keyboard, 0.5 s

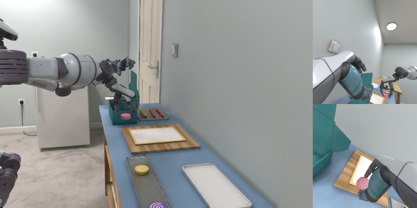R -145 400 1285, 1 100 0, 99 -1 16, 30, tips 22 22 153, 22 91 154, 9 54 88. L -206 235 1718, 4 37 -93, -73 65 23, 63, tips 21 -16 153, 30 -99 155, 6 -100 154. Base. Camera 531, 1 26 97, 100 -3 0

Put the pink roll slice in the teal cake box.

R> a31 r9 w115 q14 x3 thumb -1 -5 1 index -1 4 1
